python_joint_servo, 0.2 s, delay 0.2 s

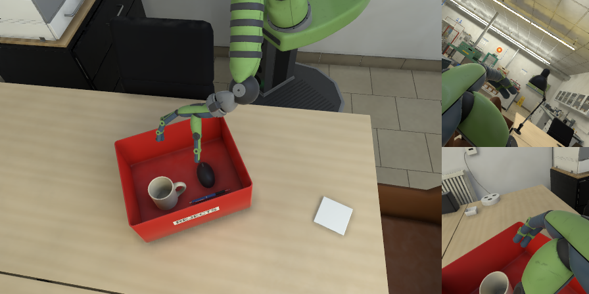R joints 42 23 -9 100 93 -58 3, 356 -867 232, 21 -65 -73, -93 -35 4, 116, tips 15 -25 142, 23 106 144, 6 106 144. L joints 2 20 -10 137 -69 -73 76, 515 84 371, 5 -98 -18, -92 2 -40, 118, tips 15 27 141, 23 -110 144, 6 -110 144. Torso joints 460. Camera 837 -1009 978, -46 27 -84, 58 81 -6
right.servo_j([0.727, 0.396, -0.164, 1.740, 1.628, -1.008, 0.059])
right.gripper.move(0.116)
right.move_thumb(0.015, -0.025, 0.142)
right.move_index(0.023, 0.106, 0.144)
right.move_middle(0.006, 0.106, 0.144)
left.servo_j([0.027, 0.346, -0.178, 2.385, -1.207, -1.281, 1.333])
left.gripper.move(0.118)
left.move_thumb(0.015, 0.027, 0.141)
left.move_index(0.023, -0.110, 0.144)
left.move_middle(0.006, -0.110, 0.144)
torso.move(0.460)

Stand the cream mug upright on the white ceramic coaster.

right.servo_j([0.772, 0.587, -0.188, 1.502, 1.720, -1.092, -0.056])
left.servo_j([0.028, 0.346, -0.178, 2.386, -1.208, -1.282, 1.334])
